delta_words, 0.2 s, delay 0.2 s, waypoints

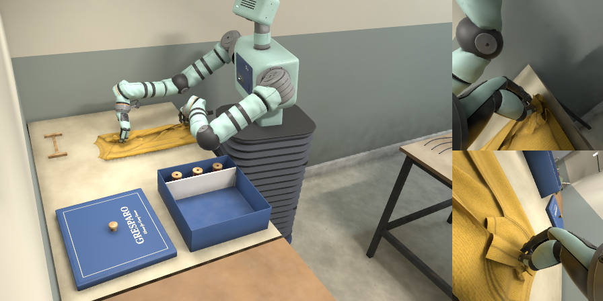R -367 893 1387, -30 95 -9, 42 4 -90, 0, tips 15 36 103, 19 48 105, 4 47 105. L -118 896 1570, -10 98 18, 49 21 -85, 0, tips 13 -35 103, 16 -48 105, 3 -47 105. Base. Camera 923, 5 55 83, 100 -8 0

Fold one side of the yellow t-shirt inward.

R right 0 cw 1t500516493i498486494m500494497 L left 4 down 1 away 6 tipaway 0 open 1t502484493i500513494m501506497 B500499500
